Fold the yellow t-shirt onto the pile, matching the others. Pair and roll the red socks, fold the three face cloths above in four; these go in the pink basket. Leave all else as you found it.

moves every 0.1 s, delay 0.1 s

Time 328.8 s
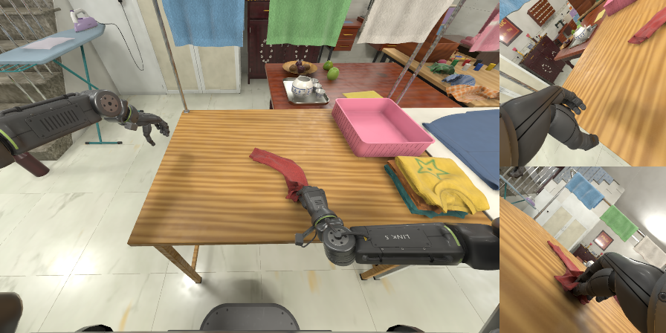C548 R541625332491579561490438578000t513534606i518545606m503541607r489538602l477540592e616574274 L420603377500600500450500413046t513490605i518431605m503431605r489431602l477429592e390546286 E500548

Lt545456481i504458484m500464497r499475498l496490497
Lt531443467i504460479m501453487r497460489l492477488
Lt502444463i502477485m501461483r497459481l492475485
Li501491492r498477487l494479484
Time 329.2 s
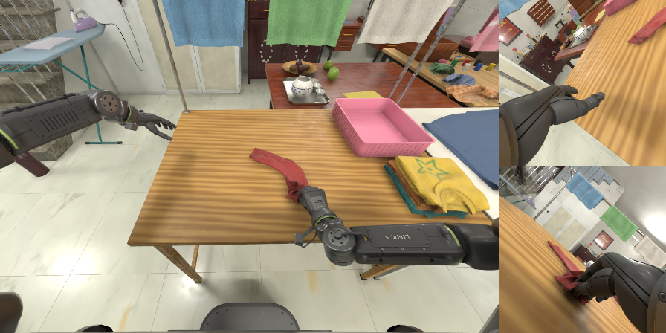C548 R541625332491579561490438578000t513534606i518545606m503541607r489538602l477540592e616574274 L420603377500600500450500413041t563441582i522387589m503389600r487398597l471413585e390546286 E500548

Lt488483488i500497497m500491492r499490492l498493494
Lt495498499i498506506m500501501l499497497
Lt496510507i493531520m499531514r500517511l500507505
Lt491523511i492559522m500573505r503560511l504533513
